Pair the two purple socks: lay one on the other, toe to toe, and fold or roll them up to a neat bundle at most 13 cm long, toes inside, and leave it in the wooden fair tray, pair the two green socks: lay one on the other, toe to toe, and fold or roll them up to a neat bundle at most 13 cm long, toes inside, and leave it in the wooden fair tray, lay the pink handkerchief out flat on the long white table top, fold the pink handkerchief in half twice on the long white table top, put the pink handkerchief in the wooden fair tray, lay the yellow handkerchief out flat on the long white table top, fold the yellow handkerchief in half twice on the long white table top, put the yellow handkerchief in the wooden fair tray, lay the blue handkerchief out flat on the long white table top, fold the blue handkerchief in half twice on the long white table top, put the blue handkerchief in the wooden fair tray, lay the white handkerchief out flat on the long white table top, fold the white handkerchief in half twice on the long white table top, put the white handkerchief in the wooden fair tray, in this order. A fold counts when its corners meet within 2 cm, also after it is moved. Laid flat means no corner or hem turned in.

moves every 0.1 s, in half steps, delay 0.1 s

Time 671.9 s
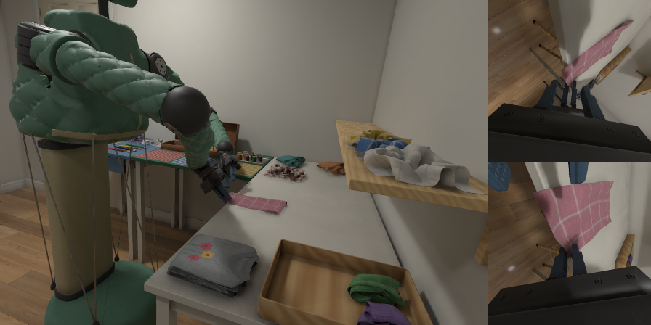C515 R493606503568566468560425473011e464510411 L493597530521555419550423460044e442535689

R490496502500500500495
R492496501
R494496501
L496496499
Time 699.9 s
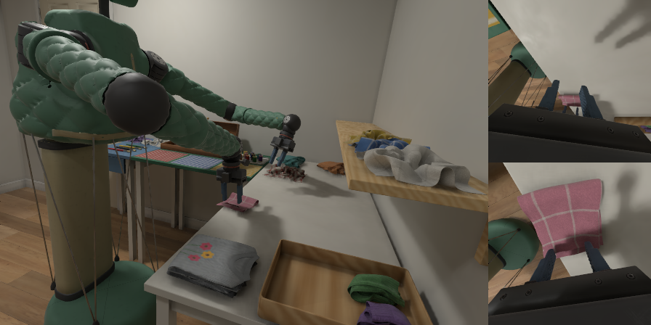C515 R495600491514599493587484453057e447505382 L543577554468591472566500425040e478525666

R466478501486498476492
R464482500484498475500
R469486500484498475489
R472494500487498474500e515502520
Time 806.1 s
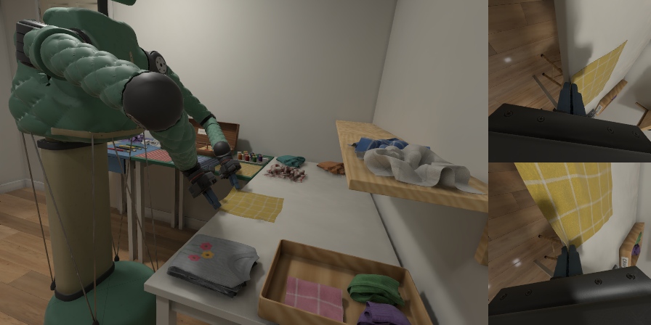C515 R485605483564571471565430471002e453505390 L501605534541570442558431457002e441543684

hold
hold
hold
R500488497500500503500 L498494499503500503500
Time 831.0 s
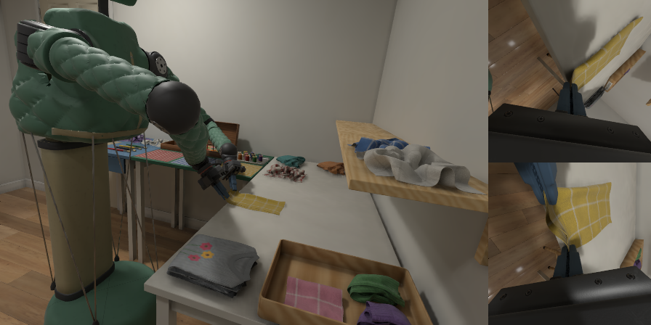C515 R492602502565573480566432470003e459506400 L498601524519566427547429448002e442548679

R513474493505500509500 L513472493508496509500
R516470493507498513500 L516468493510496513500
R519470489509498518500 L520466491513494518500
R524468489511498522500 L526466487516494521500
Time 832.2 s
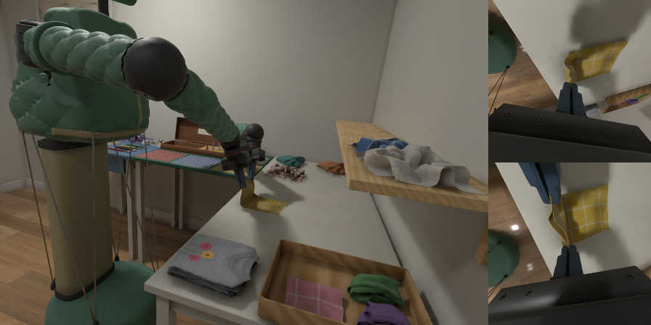C515 R509587496529596498588473461003e454488386 L516586517495587450576471441002e468549657

R530488488512498523500 L530488488512492523500
R518492491507500513500 L519490492509496515500
hold
hold
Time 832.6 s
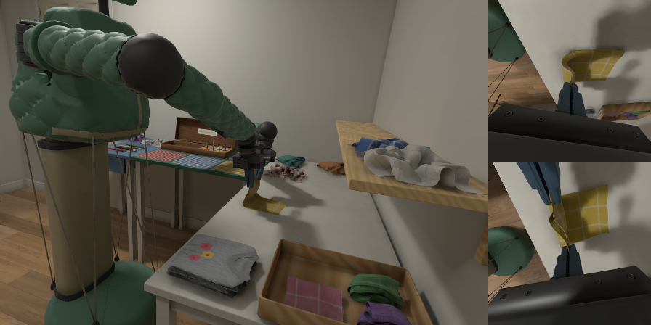C515 R514586495516599505591487460003e453488385 L522584515485589456581486444002e473549651

R497496500500500500500
hold
hold
R511500493504500508500 L515504491504496508500
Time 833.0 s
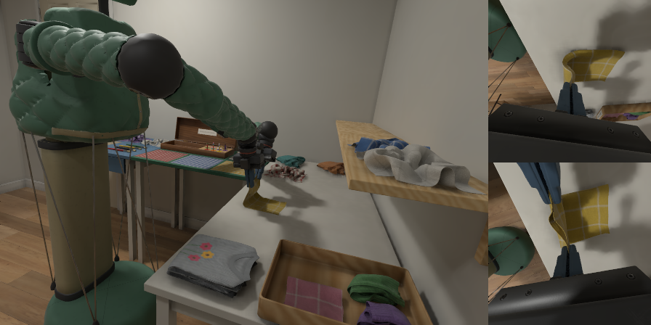C515 R514585495516599505591487460003e453488385 L522584515485589456581486444002e473549651

R523504488507500516500 L533508485508494519500
R531508484511500522500 L541512481508492525500
R530512485511500522500 L539512483510492523500
R524514489509500520500 L533514485508492522500
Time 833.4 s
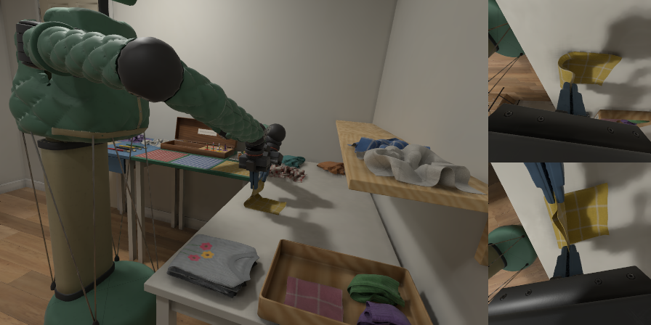C515 R518587493506599510592498460003e453490385 L527586513477588459584497446002e477551644

R523512490509500520500 L531514487508492522500
R522514489509500520500 L528518487508492522500
R522516489509500520500 L527516486508492522500
R522518489511500519500 L526518487509492520500
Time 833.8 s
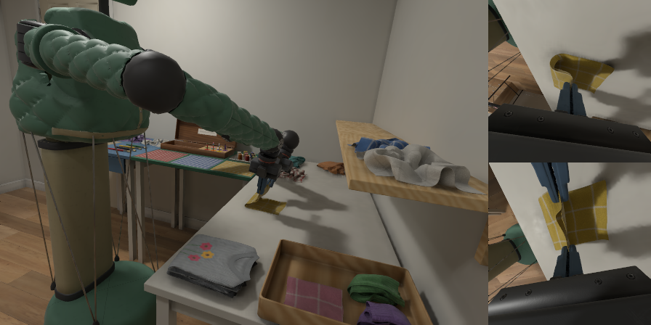C515 R525591490489598518590517461003e454497389 L535590510463585462586517452002e483552632

R520522488510502516500 L526522487508490519500
R519524489509502515500 L524524489507490516500
R516526493507502516500 L520526491507490516500
R513530493509502518500 L519528492507490516500
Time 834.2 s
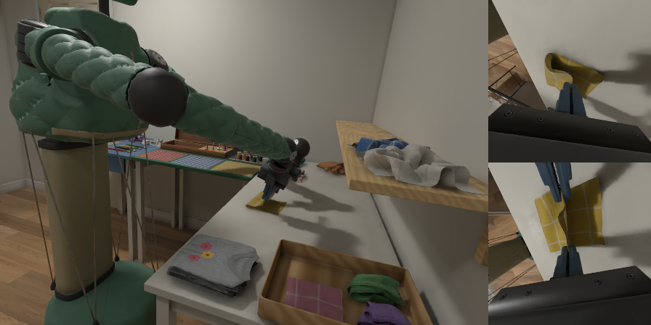C515 R530596488477594525587531462003e455505392 L541596507454581464586531459002e486553624

R513528490509502515500 L516528493507490516500
R508518493505502509500 L509518495
hold
L498496499500500500500
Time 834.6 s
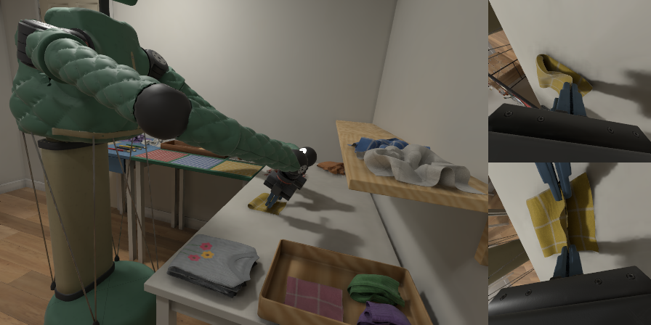C515 R532601487469590529583541462003e455509395 L544601506448578465584541465002e487554620

hold
hold
R501484498e508496512 L498486499
R501472498 L500474500
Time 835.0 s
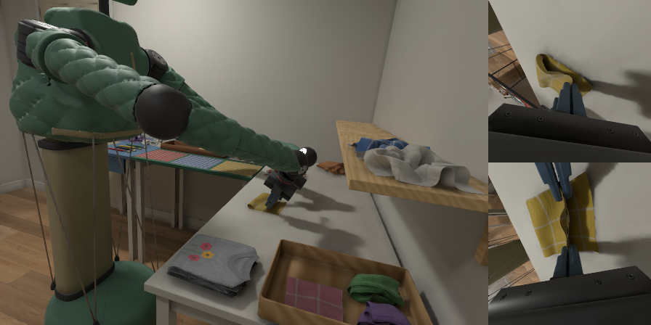C515 R532601487469590529583541462003e456509395 L544601506448578465584541465002e487554620

R504468498 L501472498
R503478497 L501480498
R503490497 L500490497
R503498497 L503496497
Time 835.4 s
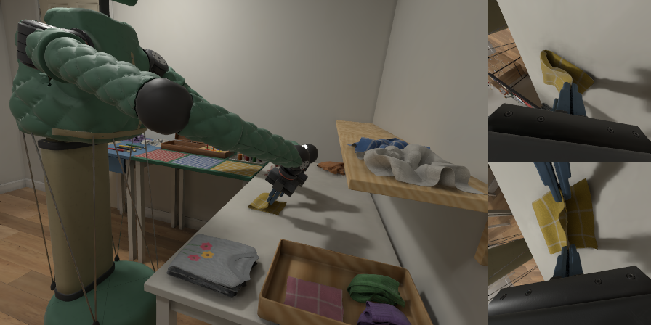C515 R533596487469591529583541462003e456506395 L545596506448578465584541465002e488553620

R505506497 L503504497
R507510495 L503510497
R505518494 L504516495
R505520494501500498500 L505518497
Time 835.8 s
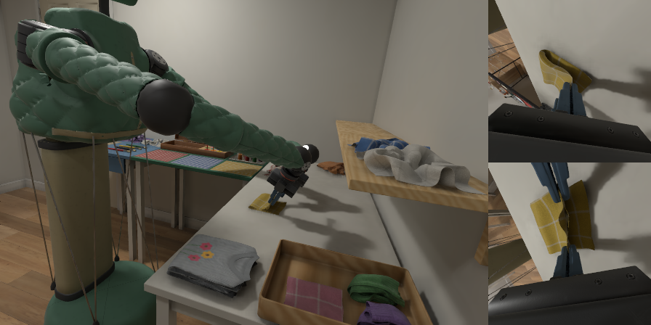C515 R535598486469590529583541462003e457507396 L546598506448578465584541465002e488553619

R503514497 L503512497
hold
hold
hold
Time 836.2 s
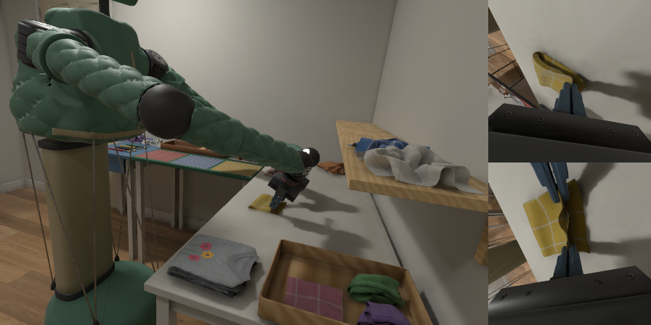C515 R536601486469590530583541462003e456509397 L547601505448578465584541465002e488554617

hold
R503498497500500500509 L504498498500500500510
R507498495500500500520 L508496496500500500520
R508498496 L509496495
R508496496499500502512 L509494495500500500506
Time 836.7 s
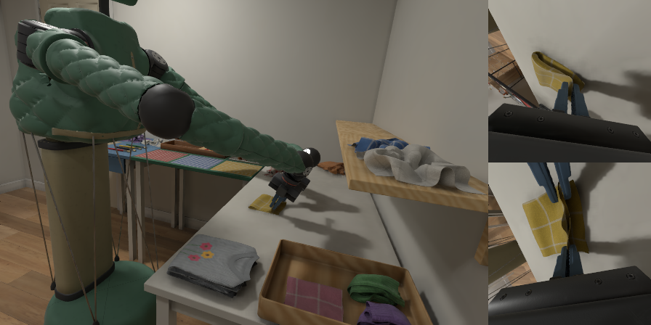C515 R537601485469590530583541462022e457509398 L548601505448578464584541465022e489553616

R509494495 L512494494
R513494493498500499503 L515492494
R516494493 L517490495
R515492494 L517488495500500500505
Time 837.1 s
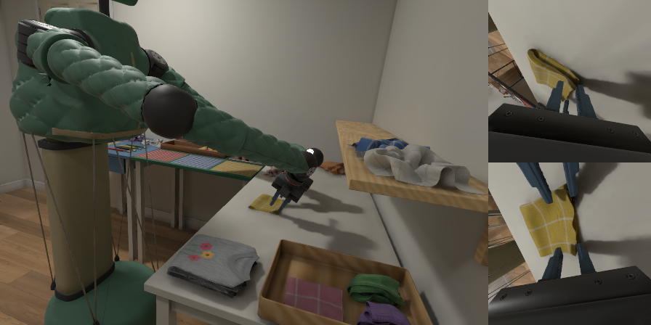C515 R540601484469591529583541462028e458509400 L551600504448577464584541465025e491552613

R512488494 L513486497
R508488493500498500508 L508486499
R504486495497490495500 L505484504498504493500
R500486497494480488506 L502482510498508486504
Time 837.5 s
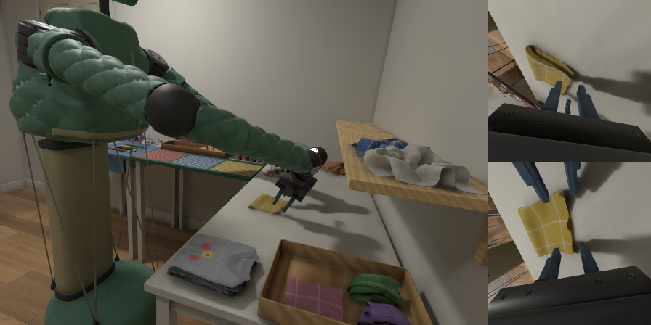C515 R543600483469591529584540463036e459508401 L554598504448577464584541465030e492551613

R496480499491474485500 L502478520498512483500
R494478498491474485506 L503476525498512483500
R493474499491474485500 L500472531498512483500
R493472499491474485506 L501470537498510483504
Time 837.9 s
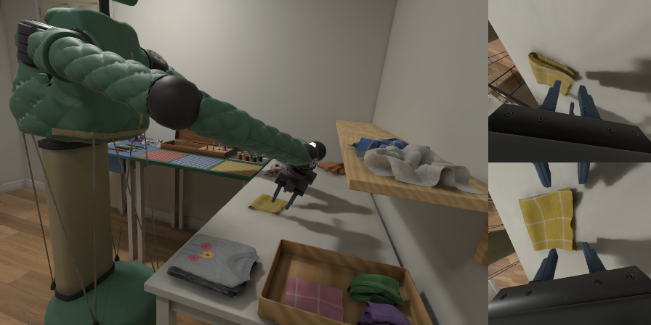C515 R542596483474595518593530477048e460502400 L555594508454583467585530457034e492548619

R489468501491474485500 L500466544497510485500
R485466503490474487506 L499464548497512485500
R481462505492474488500 L496460553498512483500
R481464505493476487500 L493460553500510484500
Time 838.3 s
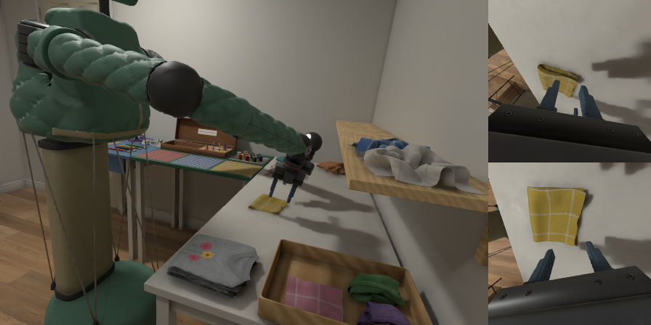C515 R541591484481598509598520491060e461496399 L556589516461586469585521451038e491545627

R487474503495484491500 L492474535499506492500
L495490509500502497503
R498498499
Re506506512 L500498497
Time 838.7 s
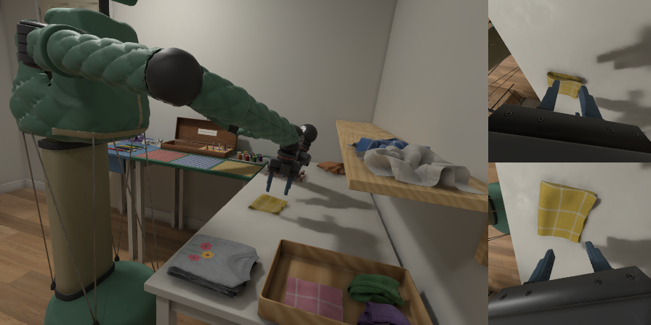C515 R538586485487599503599513502060e461492397 L555584524466589470583514447041e489542635

hold
hold
hold
hold
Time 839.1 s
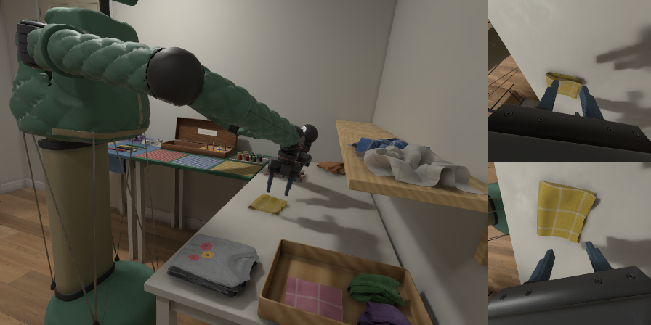C515 R538586485486599503599514502060e461491397 L555584524466589470583514447041e489541635

hold
R496498505501488498500 L497492516498502496500
R496498512500476497500 L495486535495504491500
R495500516501470496500 L494484546494506488500
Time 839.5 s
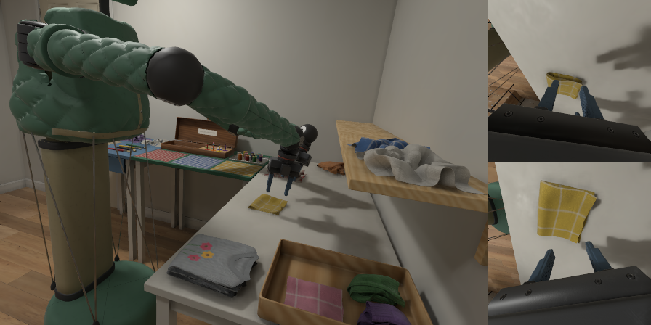C515 R538586485486599503599513505060e461491398 L555584525466589470583513446041e489541636

R496500515501470496500 L490486544496506486500
R494502511501468496500 L487486541496504486500
R495504509498470496497 L485488537494504488500
R495506509498470496500 L484490536496504489500
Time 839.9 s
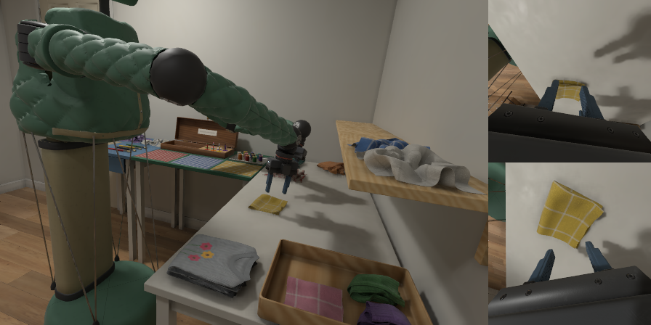C515 R538587488489599500596510527060e462491399 L554581534474591467582503443041e484539647

R496506512501470496500 L481492536496504489503
R496504512501470496500 L480490535494506488500
R497504510501470496500 L477492535494506488500
R498506509501470496500 L475494531494504488500
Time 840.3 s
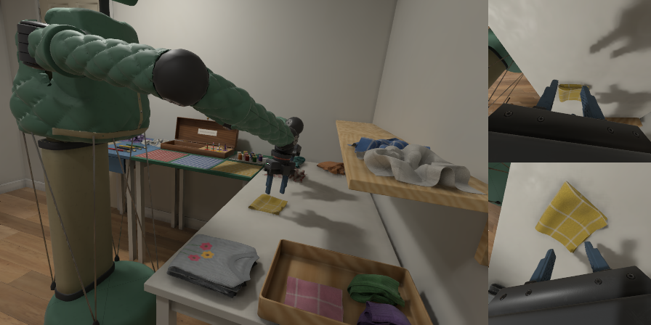C515 R537589491493600498586508550057e463491401 L550580543481592464579493440044e476536660

R497508507501470496500 L472496529494504488500
R497508507501470496500 L466496526493506487500
R498508509501472498497 L460498527493508487500
R498510509501472498500 L453500529490510487500
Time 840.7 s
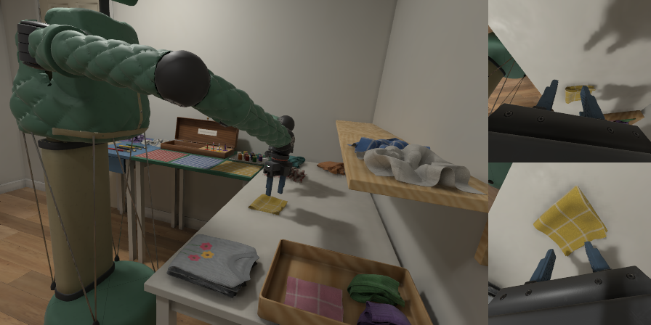C515 R537591493496600497574505568057e464492403 L544579549489591461576483437044e469532670

R498512509503472497500 L446504531490510487500
R497514507503472497500 L442504530489508486500
R497516507503472500500 L442504528489508486500
R497516507503470500500 L446504526490510487500
